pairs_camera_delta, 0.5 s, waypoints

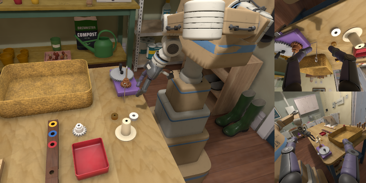R -56 -498 1058, -15 67 -73, -95 9 29, 126, tips 0 -74 146, 0 74 147. L 5 -11 853, -49 66 57, -3 63 -77, 46, tips 0 31 146, 0 -31 147. Base. Camera 637, 8 -77 -63

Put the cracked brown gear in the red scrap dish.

R: position x=+0 y=+0 z=+1 rotation rx=+0.0 ry=-0.1 rz=+0.1 | L: position x=-23 y=-55 z=+84 rotation rx=-1.0 ry=+9.8 rz=+9.8 grip=+1 index index_x=+0 index_y=-1 index_z=+0 | base forward=+0 left=+0 turn_left=+0.0
